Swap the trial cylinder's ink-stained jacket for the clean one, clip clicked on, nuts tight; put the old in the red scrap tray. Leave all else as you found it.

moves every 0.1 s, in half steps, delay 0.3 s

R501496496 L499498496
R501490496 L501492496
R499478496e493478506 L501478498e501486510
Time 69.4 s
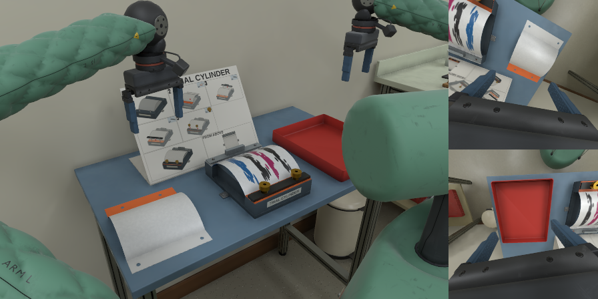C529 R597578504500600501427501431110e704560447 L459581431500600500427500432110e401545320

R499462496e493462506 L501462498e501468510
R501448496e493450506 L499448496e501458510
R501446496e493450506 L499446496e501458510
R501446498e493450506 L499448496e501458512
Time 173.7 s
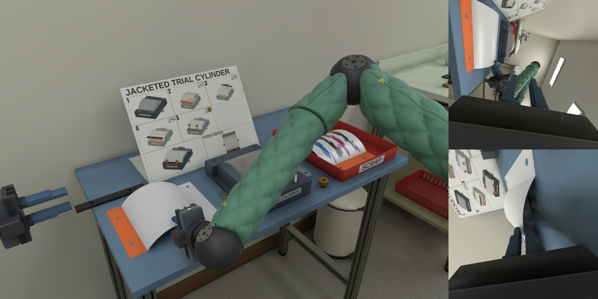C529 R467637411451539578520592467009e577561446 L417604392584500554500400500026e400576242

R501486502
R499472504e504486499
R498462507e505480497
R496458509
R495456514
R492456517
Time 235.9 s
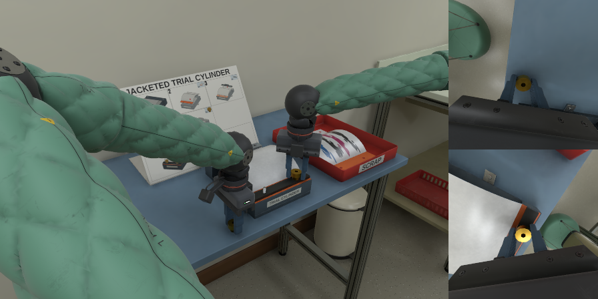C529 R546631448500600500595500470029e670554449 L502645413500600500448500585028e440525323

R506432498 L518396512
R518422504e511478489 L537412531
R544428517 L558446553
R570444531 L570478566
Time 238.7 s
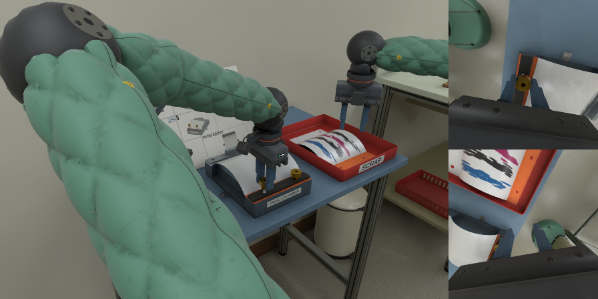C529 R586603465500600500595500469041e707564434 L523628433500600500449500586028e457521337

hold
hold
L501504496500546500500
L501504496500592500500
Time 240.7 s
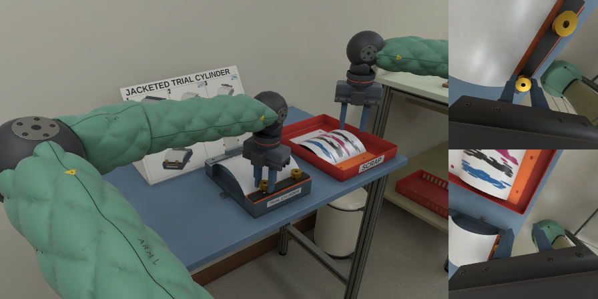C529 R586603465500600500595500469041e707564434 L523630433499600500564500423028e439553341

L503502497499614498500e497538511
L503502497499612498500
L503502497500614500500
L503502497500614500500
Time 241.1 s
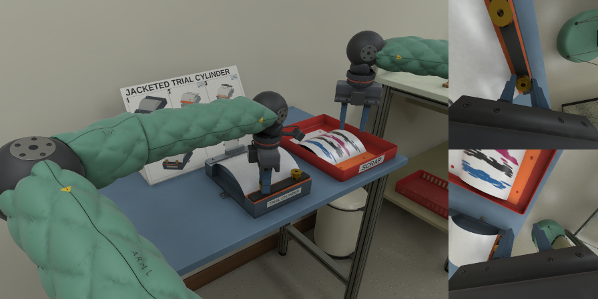C529 R586603465500600500595500469041e707564434 L523630433500600500487500401028e437560341

L503502497499614498500e501536512
L503502497499614498500
L503502495500614500500
L501502496500612500500e503530512
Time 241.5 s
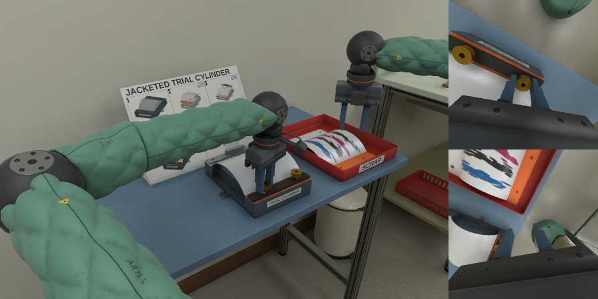C529 R586603465500600500595500469041e707564434 L523630433500600500419500442028e435566342

L501502496498616501500
L501502496500606500500
L501502496500566500500
L501502496500524500500
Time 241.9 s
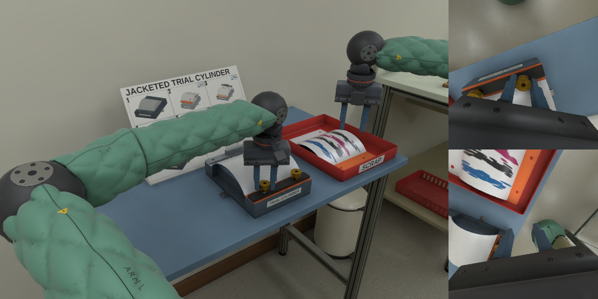C529 R586603465500600500595500469041e707564434 L523630433500600500402500521028e435570342

hold
hold
L501504496500496500513
L501502496500484500500
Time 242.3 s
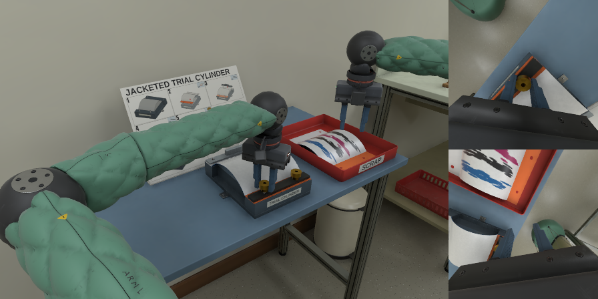C529 R586603465500600500595500469041e707564434 L523630433500600500412500548028e434572342

L501502496500446500500e508496508
L499500498500410500500
L499496498500392500500
L501496496500390500500e510486508
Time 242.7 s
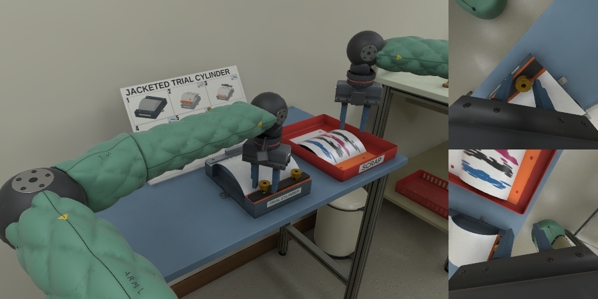C529 R586603465500600500595500469041e707564434 L523631433500600500405500533041e435572342

L499494496500390500500
L499496498500390500500
L499496498500390500500e510484506
L499496498500388500500
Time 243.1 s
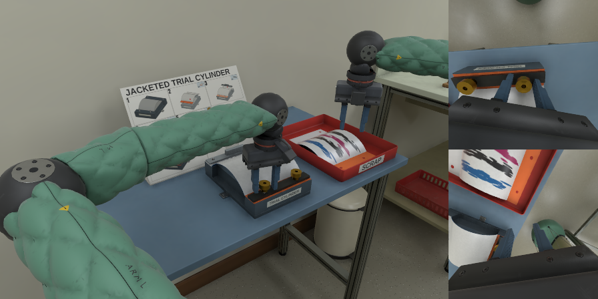C529 R586603465500600500595500469041e707564434 L523630433500600500411500454041e435567342

L499496496502390499500
L499498496502390499500e509482504
L499496496500388500500
L499494498500390500500
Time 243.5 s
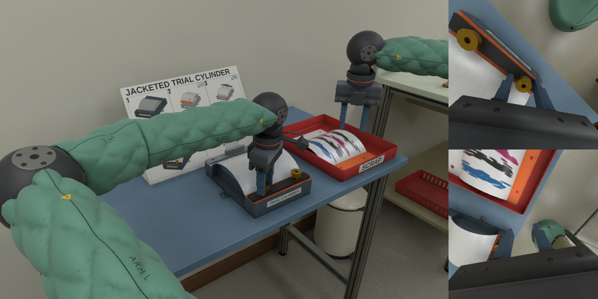C529 R586603465500600500595500469041e707564434 L523630433500600500472500404041e436562342

L499496498500388500500e515480508
L499496498500390500500
L499496496500390500500
L499498496500390500500e516476506
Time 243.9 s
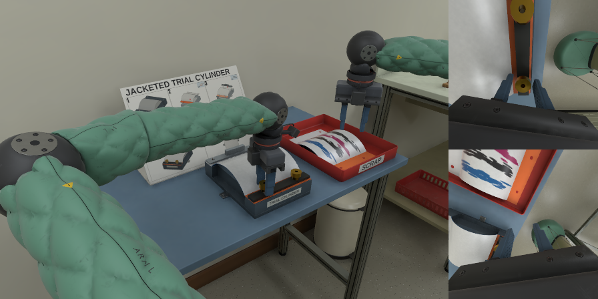C529 R586603465500600500595500469041e707564434 L523630433500600500551500414041e438556341

L499496496500388500500
L501496498501390502500
L501496498501390502500
L499496498502392499500e522470506
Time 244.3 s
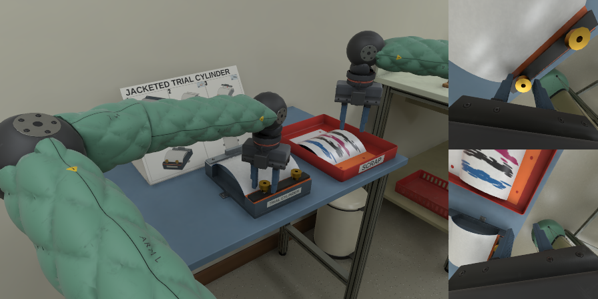C529 R586603465500600500595500469041e707564434 L523630433500600499598500478041e440549340

L499496496502390499500
L499496496500388500500
L499496496500390500500
L499496498500390500500e531464508
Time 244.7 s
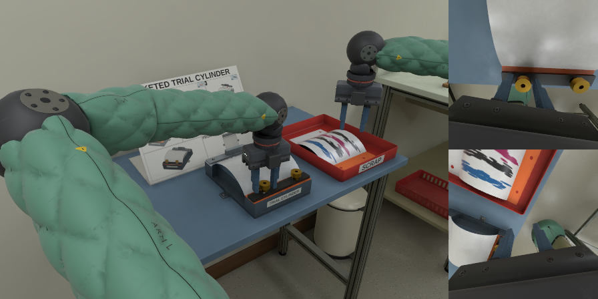C529 R586603465500600500595500469041e707564434 L523630433500600500583500556041e444540339

L499496498500390500500
L499496498500388500500
L499496496500388500500
L499496496500398500474
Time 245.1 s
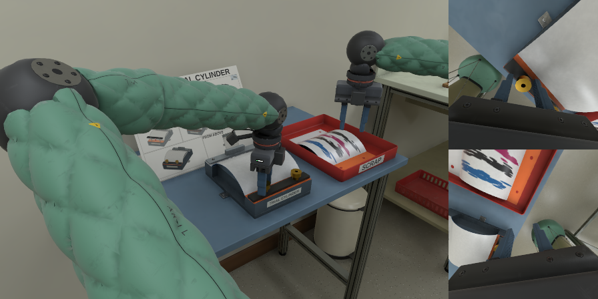C529 R586603465500600500595500469041e707564434 L523630433500600500516500599041e449531339

L499496496500438500500
L499496496500490500500
L499498498500546500500
L499498498500588500500
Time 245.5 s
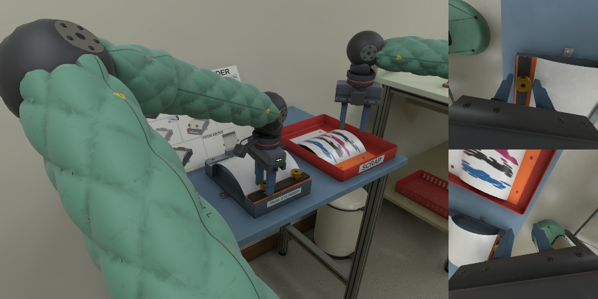C529 R586603465500600500595500469041e707564434 L523630433500600500451500587031e455523338

L499498496500610500500e471558516
L499498496500614500500
R501496496 L501498496500610500500
L501498496500612500500
